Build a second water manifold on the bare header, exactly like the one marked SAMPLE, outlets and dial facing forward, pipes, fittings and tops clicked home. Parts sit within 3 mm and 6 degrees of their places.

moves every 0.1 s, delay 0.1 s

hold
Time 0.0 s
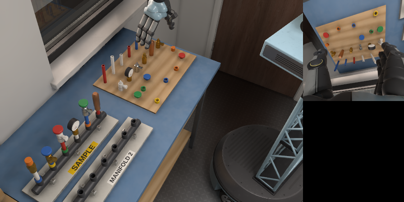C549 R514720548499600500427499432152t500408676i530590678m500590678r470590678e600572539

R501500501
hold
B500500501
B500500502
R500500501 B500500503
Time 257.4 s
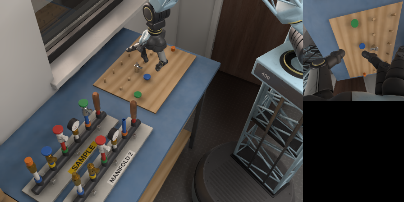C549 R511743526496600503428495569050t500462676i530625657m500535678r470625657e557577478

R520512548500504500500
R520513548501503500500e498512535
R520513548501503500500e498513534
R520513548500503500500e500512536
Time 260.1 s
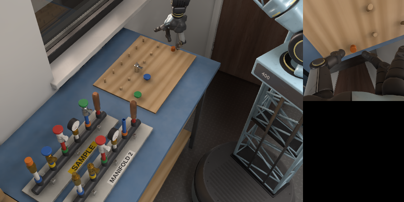C549 R540771596497600504440495580049t500462676i530625657m500535678r470625657e558604532

R500515500t500505500m500496500
R500517501t500505500m500496500
R500514501t500501500m500499500
R500508500t500508498i500498502m500489497r500498501
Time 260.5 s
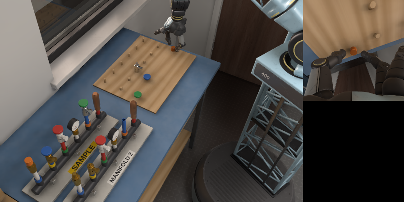C549 R539777596498600504440495580042t500467676i530625657m500532678r470625657e557608535

Rt500501500i500499500m500499500r500500499
Rt500504499m500496499r500500499
Rt500498501i500502498m500503502r500502498
Rt500500501i500504497m500501501
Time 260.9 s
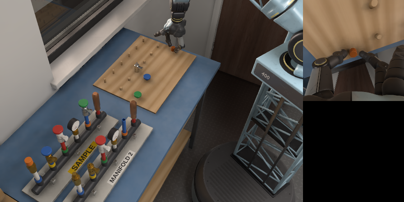C549 R539778596497600504440495580034t500470675i530620661m500528677r470624657e557609535

R500502500t500503501m500498501r500501500
R501503499t500505500m500496500
Rt500505500m500496500
Rt500505500m500496500
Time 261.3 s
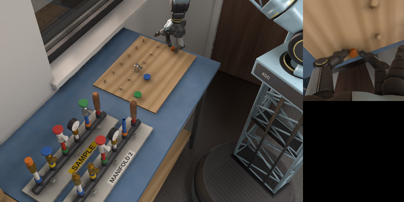C549 R540779596497600504441495580030t500472676i530624657m500526678r470625656e557609536

Rt500505500m500496500
Rt500505500m500496500
Rt500505500m500496500
R500499500t500505500m500496500
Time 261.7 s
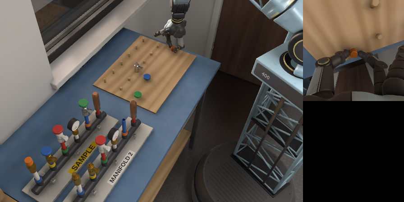C549 R540779596497600504441495580021t500477676i530625657m500522678r470625657e557609536

R500494500t500505498i500499501m500492497
R500490500t500516493i500495504m500475489r500496503
R500488500t500525487i500493506m500461479r500493506
R500490500t500528486i500493506m500458477r500493506e500494495
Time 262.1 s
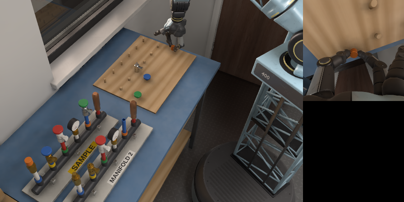C549 R540776596497600504441495580017t500480675i530622659m500520677r470622659e558607535

R500494500i500492506m500458477r500492506e499497496
Ri500492506r500492506e500499499
Ri500492506r500492506
Ri500492505r500492505
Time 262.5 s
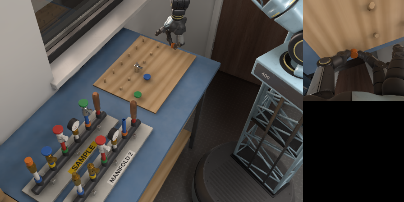C549 R540774596497600504440495580015t500481675i530613667m500520677r470613666e558606534

R500498500i500492505r500492505
R499490498r500493504
R498482494i500494503r500493504
R495475486500499500500
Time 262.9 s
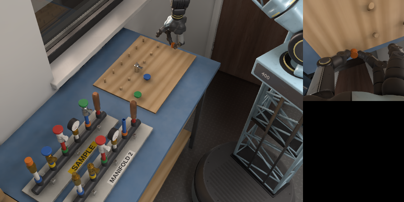C549 R539771596497600504441495580015t500481675i530605672m500520677r470604672e558603531

R490472476500498500500i500495502r500495503
R485472466500498500500i500495502r500496502e495476465
R482475458500498500500i500495502
R480480454500498499500
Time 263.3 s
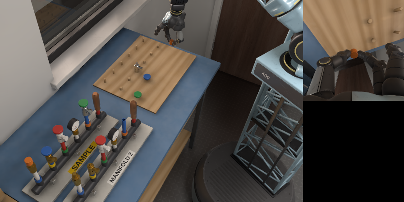C549 R534759584496600505439494579015t500481675i530598675m500520677r470598675e558592518

R479484452499497499500
R479486451499497500500
R479487451500497500500i500499501r500499500
R479487451500497499500
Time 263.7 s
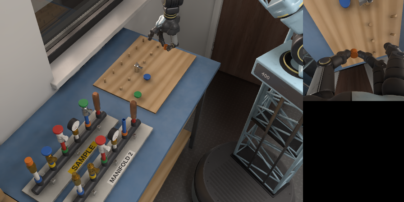C549 R526752563496600504435494576015t500481675i530596676m500520677r470597676e556584501

R479487451500497499500
R479487452500497500500m500458476r500498501
R479487452499497500500
R479487451499497500500
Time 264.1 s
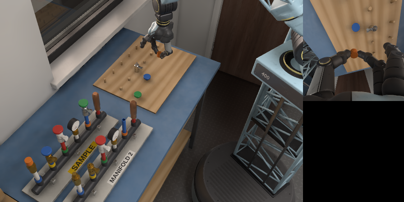C549 R517746541496600505432494573015t500481675i530595677m500520677r470596676e556579484

R478487451500497500500e501493457
R479487451500497500500
R479487451500497499500
R479487452500497499500
